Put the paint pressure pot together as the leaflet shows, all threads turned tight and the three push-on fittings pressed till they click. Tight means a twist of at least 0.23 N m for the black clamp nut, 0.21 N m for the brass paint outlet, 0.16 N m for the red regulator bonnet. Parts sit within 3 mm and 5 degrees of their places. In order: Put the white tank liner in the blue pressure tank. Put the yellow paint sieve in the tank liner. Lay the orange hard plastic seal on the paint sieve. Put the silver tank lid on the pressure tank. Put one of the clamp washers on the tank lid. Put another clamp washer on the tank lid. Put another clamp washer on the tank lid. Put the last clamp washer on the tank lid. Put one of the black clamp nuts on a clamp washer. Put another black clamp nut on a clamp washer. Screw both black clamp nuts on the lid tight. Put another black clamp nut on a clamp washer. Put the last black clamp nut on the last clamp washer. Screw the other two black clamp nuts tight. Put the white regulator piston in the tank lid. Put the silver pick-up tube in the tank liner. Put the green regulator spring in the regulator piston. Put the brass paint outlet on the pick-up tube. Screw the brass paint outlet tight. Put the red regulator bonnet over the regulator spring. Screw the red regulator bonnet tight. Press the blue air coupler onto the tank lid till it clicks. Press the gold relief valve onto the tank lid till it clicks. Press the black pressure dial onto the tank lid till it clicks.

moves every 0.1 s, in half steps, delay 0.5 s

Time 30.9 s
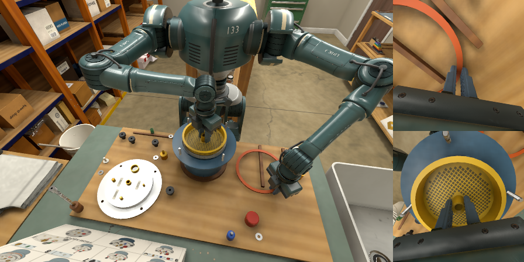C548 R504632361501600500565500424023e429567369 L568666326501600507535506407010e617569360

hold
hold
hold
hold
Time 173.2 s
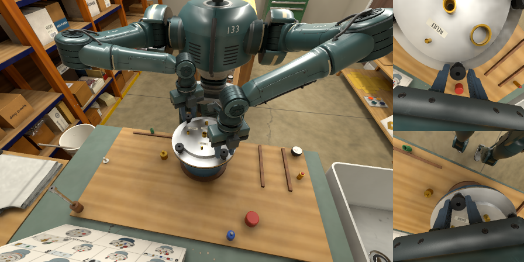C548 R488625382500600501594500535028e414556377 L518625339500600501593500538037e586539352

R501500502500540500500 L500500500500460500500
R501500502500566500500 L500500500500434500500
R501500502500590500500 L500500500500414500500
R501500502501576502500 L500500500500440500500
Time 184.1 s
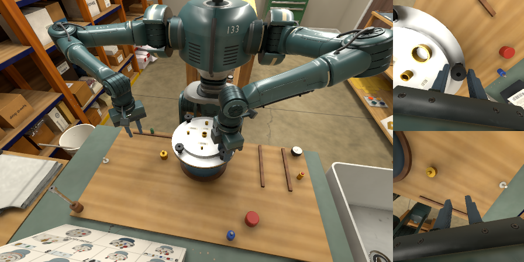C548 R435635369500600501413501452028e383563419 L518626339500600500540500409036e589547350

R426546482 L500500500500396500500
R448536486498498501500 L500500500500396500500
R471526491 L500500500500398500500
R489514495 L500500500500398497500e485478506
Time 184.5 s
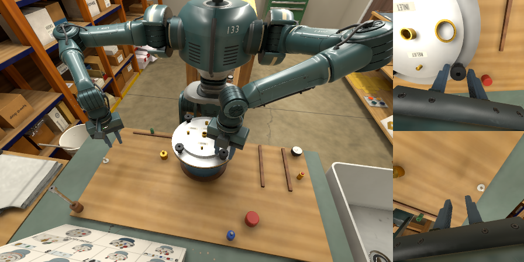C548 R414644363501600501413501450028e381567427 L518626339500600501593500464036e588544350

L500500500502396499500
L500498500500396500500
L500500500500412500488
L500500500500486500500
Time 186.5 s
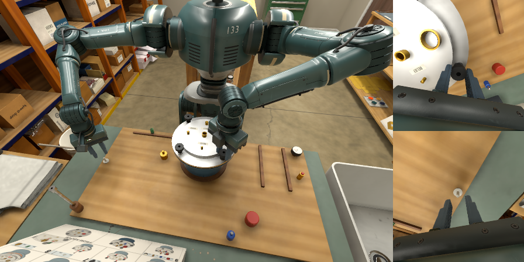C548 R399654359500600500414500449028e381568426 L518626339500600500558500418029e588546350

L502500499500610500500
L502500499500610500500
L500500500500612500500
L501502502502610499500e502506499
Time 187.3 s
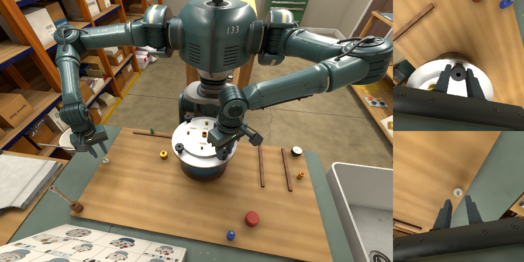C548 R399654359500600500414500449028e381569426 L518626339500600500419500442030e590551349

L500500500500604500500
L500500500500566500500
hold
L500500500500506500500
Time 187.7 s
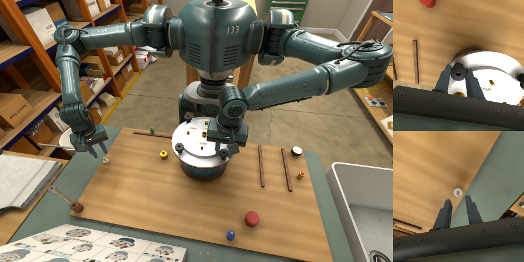C548 R399654360500600500414500449028e381568426 L518626339500600500405500531030e591553349

hold
R500500500500500500489 L500500500500504500490
R500506500 L500500500500518500500
R502514499 L500500500500534500500
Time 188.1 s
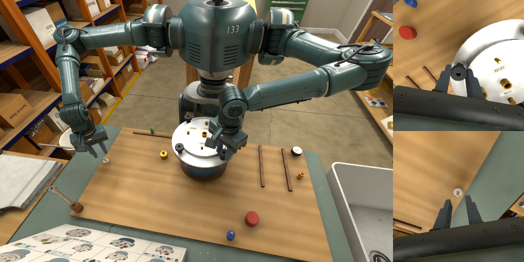C548 R399654360500600500414500449028e381568426 L518626339500600500437500578029e591555349

R502522499 L500500500500542500500
R502528499 L500500500500540500500
R502530499 L500500500500526500500
R502526499
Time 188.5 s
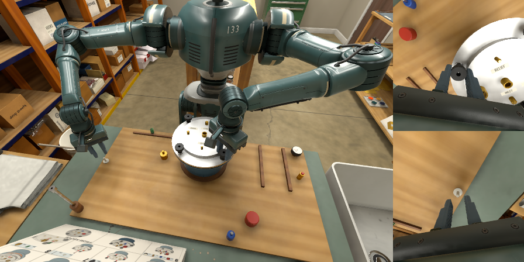C548 R399654360500600500414500449021e381568426 L518626339500600500440500580029e591555349

R500518500
R500512500
hold
hold
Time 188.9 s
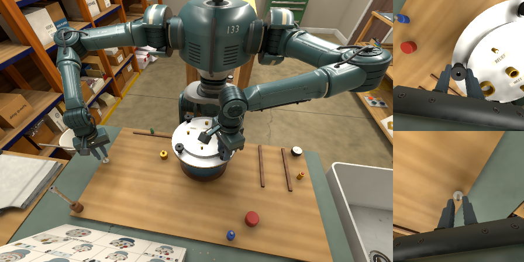C548 R400660359500600500414500449017e382569424 L518626339500600500463500593029e591556349

R500500500500500500483
hold
hold
L500500500500502500500
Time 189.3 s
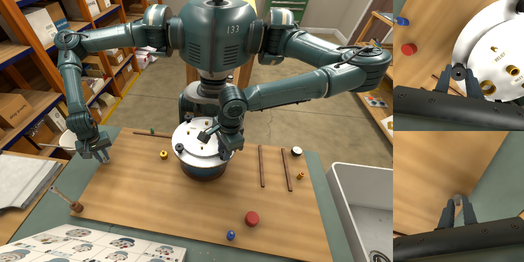C548 R400663359500600500414500449017e382571422 L518626339500600500464500593028e591556349

hold
hold
R502488499 L500500500500502500511
R504472499
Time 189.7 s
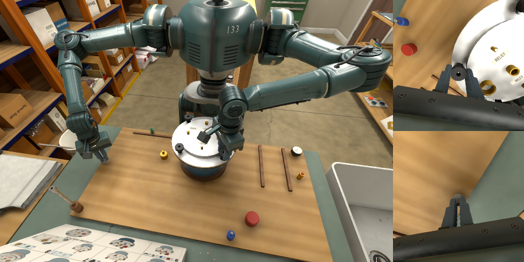C548 R400663359500600500414500449007e382571422 L518626339500600500465500594028e591556349

R514448499
R527428500 L500500500500500500522
R547424501 L500490500
R567430501 L502478499500496500500
R584442501e505480477 L504462495500488500500e505472506
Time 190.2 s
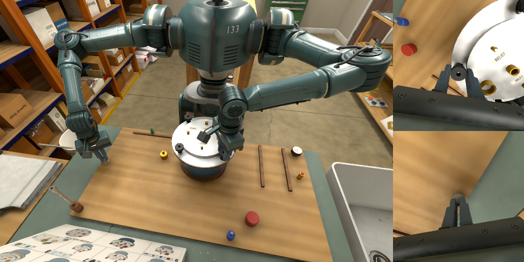C548 R400661359500600500414500449006e382571423 L518626339500600500465500594035e591556349

R595452498e509478461 L503452490500480500500e503468508
R598460499 L506456481500472500500
R599462500 L509470469500466500500
R600462499 L514486458500464500500
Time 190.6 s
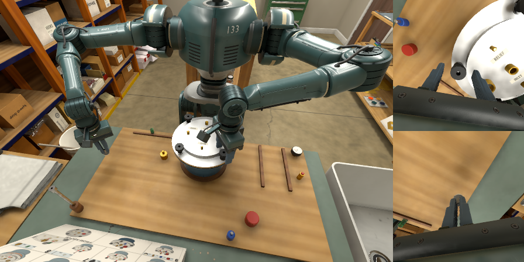C548 R408646359500600500414500449006e381567426 L518624339500600501465500594061e591555349

R599464498 L517502448500464500500
R599464498e533474432 L520518442500466500500
R598462499 L523528436500466500500
R600462499 L528536436499464498500
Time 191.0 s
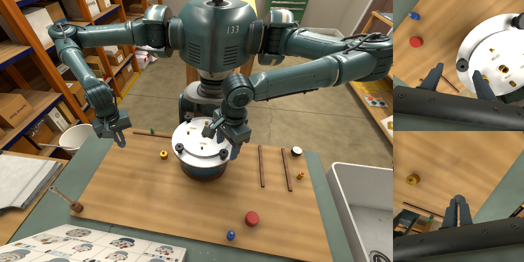C548 R426637360499600500414500449006e383563419 L519616337500600500452500588061e592550350

R600464499 L529540437499464498500
R600462499 L531542441500466500500
R599462500502500499500e569468435 L535546445498466501500
R599462500 L539550452497464500500
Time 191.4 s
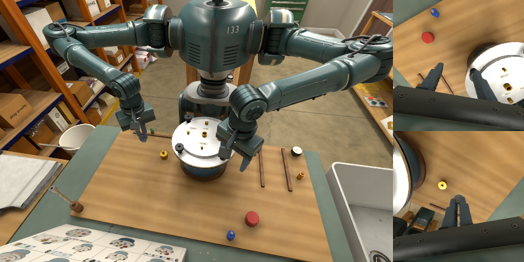C548 R451627360499600500414500449006e389559404 L523617324500600501428499569061e593551350

R600462499 L543554457499464498500
R599464500 L539558465500466500500
R600464499 L535562473498466501500
R599468500 L524564482497466500500e499528498
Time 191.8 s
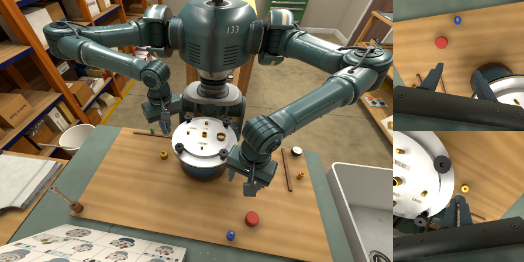C548 R473619360499600500414499449006e402554388 L530626310500600501412500547061e593556349

R596478500 L515566489500468500500e490524497
R580504499500500497500 L505552496500478500500e492520499
R562528500 L502534499498486501500
R534536500 L500516500
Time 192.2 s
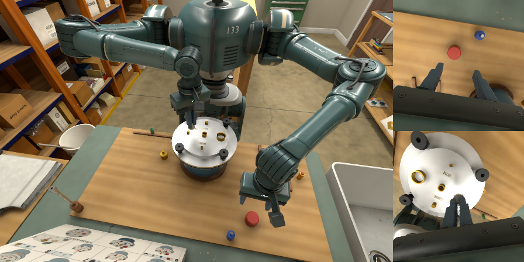C548 R495611360499600501414500449006e419547376 L539638302500600501402500521061e594563349

R512534499 L500502500500498500500
R502520499
R500506500
hold
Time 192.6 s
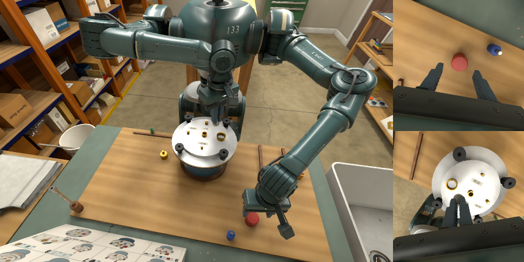C548 R513608360499600501414500449006e438545369 L542650300500600501400500502061e593569348

hold
R499502498 L499502498500498500489
R500504497 L497506500500494500500
R501506494498500501500 L498508501500490500500
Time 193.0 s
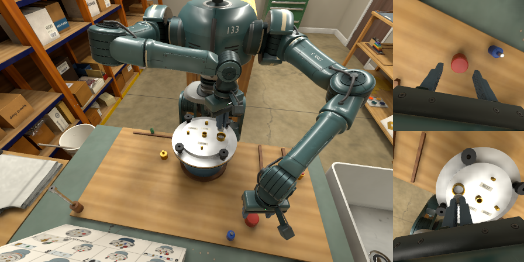C548 R517615360500600501414501449006e443548367 L542652300500600501400500499061e593570348

R503508493 L498510501499488498500
R503508493 L498510501499488498500
R503506493 L498510501500488500500
R501506494 L500510500500490500500
R500510497 L500510500500492500500
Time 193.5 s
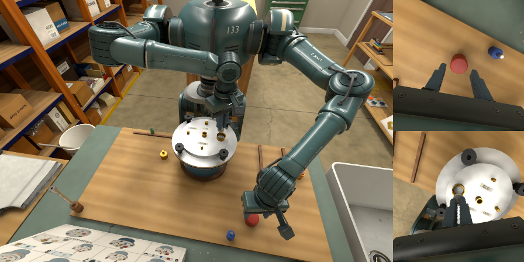C548 R517615360500600501414501449006e443549367 L541653300500600501400500496050e592570348

R500512500 L500510500498494501500
R500510500 L500510500498494501500
R500510500 L500510500
R500512500 L500510500
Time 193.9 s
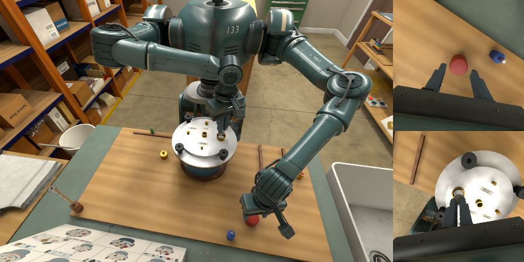C548 R518617358500600500414500449006e444549366 L541655300500600500401500486050e592571348

R500512500 L500510500
R498512501 L500510500
R498512501 L500510500
R498512501501500502500 L500510500
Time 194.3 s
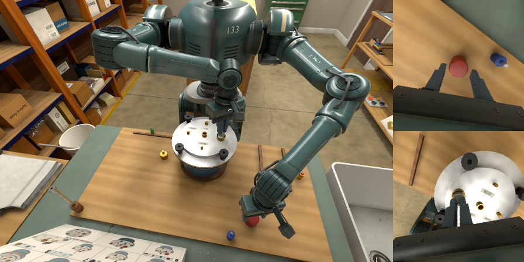C548 R518619358500600500414500449006e444550366 L541657300500600500402500482050e591572348

R498512501 L500510500
L500510500
R500500500500500500500 L500500500
hold
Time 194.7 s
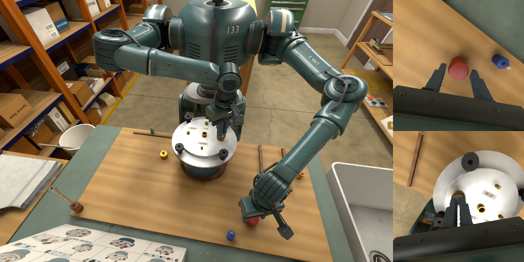C548 R518622358500600500414500449006e444552366 L541659300500600500402500482050e591573348

hold
hold
hold
hold
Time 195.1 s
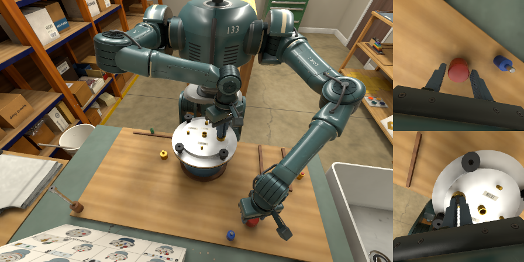C548 R518623358499600500414500449006e445553366 L541661300500600500402500482050e590575348

R500500500500500500514 L498502501
L498506501
L498512501502500499500
R500498500 L500514500
R497490500 L500512500
R494478499500500500517 L500508500500500500486
R480464492
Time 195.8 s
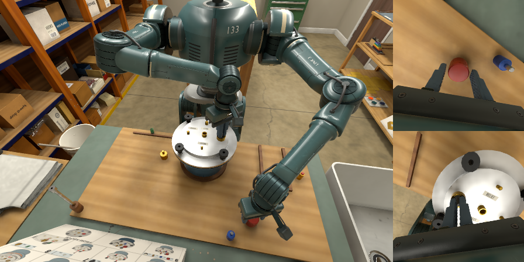C548 R518623358499600500414500449010e445553366 L541661300500600500402500482050e590575348

R458458483
R434468476
R415482467
R405494464 L500500500500500500495
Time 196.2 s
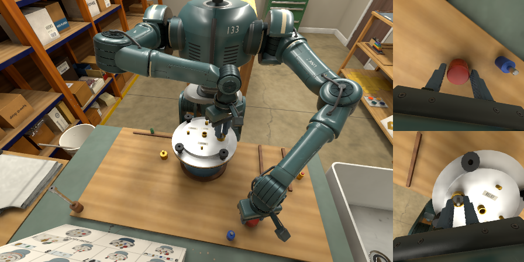C548 R518622358499600500414500449020e444552366 L541663300500600500402501482050e589576348

R403502464
R402506462
R403506464
R402504462
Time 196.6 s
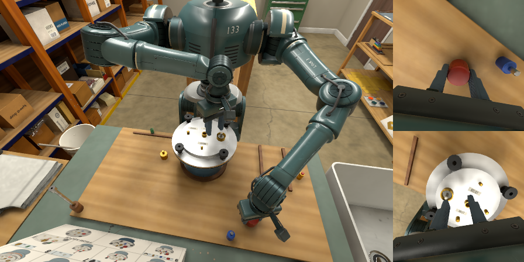C548 R509615355500600500414500449037e436549369 L541664300500600500402501482040e589577348

R403504464
R403506464e452504539
R403506464
R404504463
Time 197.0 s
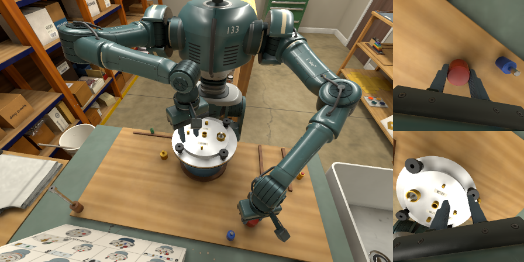C548 R488614346500600500414500449037e419551375 L541664300500600500402500482040e589577348

R403504464
R401506465
R403506464
R404506463
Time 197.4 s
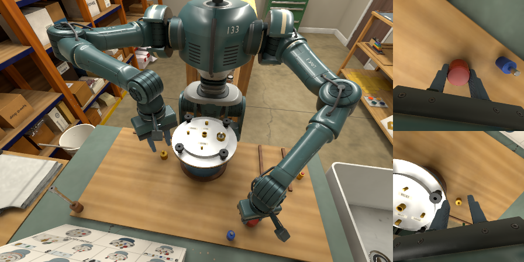C548 R466616338500600501414500449037e407553384 L541664300500600500402500482040e589577348

R404504463
R403504464
R404506466
R403506464e507500493
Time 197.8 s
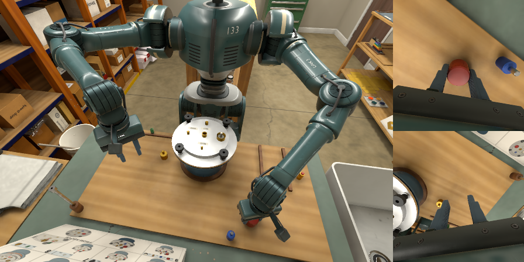C548 R445617330500600501414500449037e400556390 L541664300500600500402500482040e589577348

R405504464e514500482
R407504463
R415506467
R436504477
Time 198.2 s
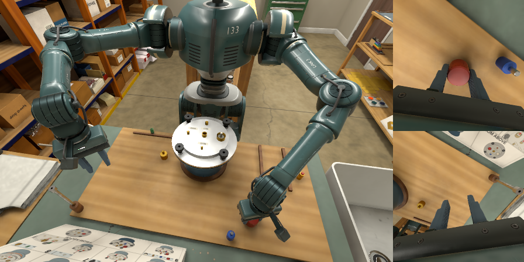C548 R423618321500600501414501449037e398558392 L541664300500600500402500482040e589577348

R459502485497500500500
R481500491
hold
hold
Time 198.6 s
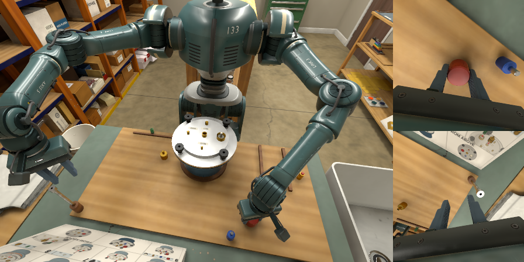C548 R405618314500600501414501449037e401560388 L541664300500600500402500482040e589577348

hold
R500506500501500502489
R502512499
R503522498
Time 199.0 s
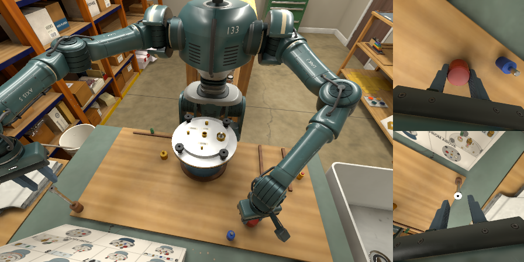C548 R392619309501600500414501449037e405562384 L541664300500600500402501482040e589577348

R503528498
R502528499
R500524500
R500518500
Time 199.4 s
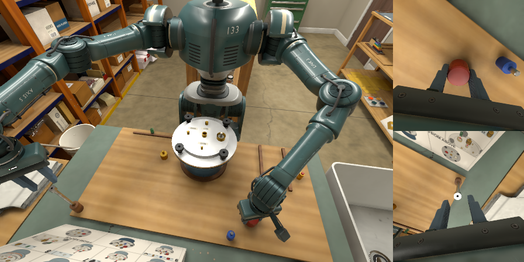C548 R392620309500600500414500449037e405562383 L541664300500600500402501482040e589577348

R500510500
R500504500
hold
R501500502500500500485
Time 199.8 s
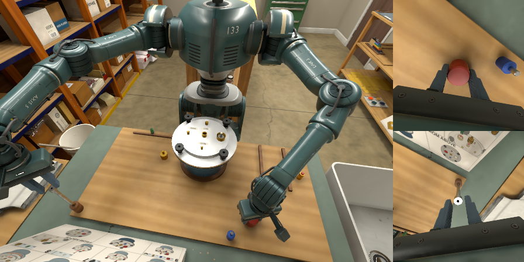C548 R392625309500600500414500449026e406564383 L541664300500600500402501482040e589577348

hold
R500500500
hold
hold
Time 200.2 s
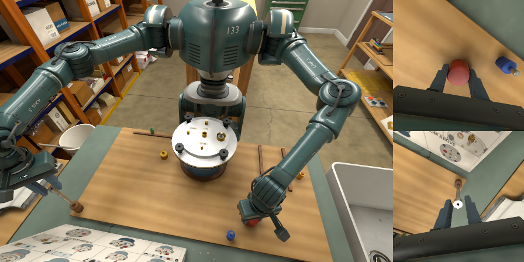C548 R392628309500600500414500449026e406566383 L541664300500600500402501482040e589577348

R500500500500500500494
hold
hold
R500490500
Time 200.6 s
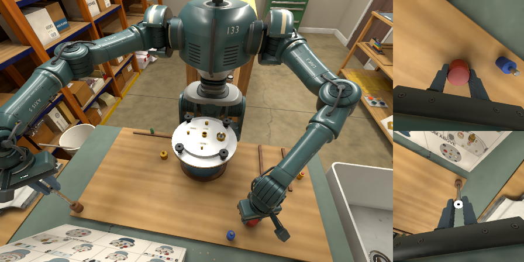C548 R393628309500600500414500449017e406566383 L541664300500600500402501482040e589577348

R500478500
R502460499
R506444501
R521438509
R540436518
R560444528
R577452536
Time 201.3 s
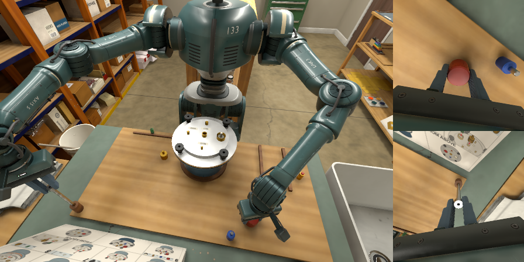C548 R393625309500600500414500449017e406565383 L541664300500600500402501482040e589577348

R587458539
R591460541
R594462541
R592464539
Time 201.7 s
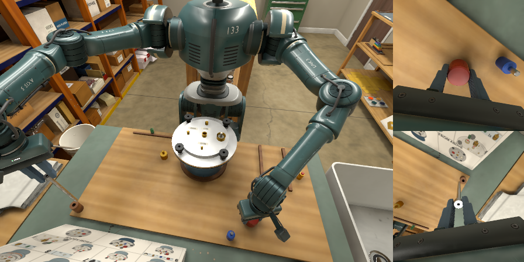C548 R397613311499600500414500449017e403558386 L541664300500600500402501482040e589577348

R594464541e504474505
R592464539e507472503
R594464541e514474492
R594464541e517474490
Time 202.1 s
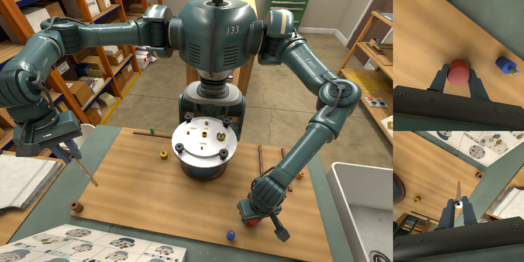C548 R418602321499600500414499449017e398553393 L541664300500600500402501482040e589577348

R591464541
R592464539
R591464538
R592462539
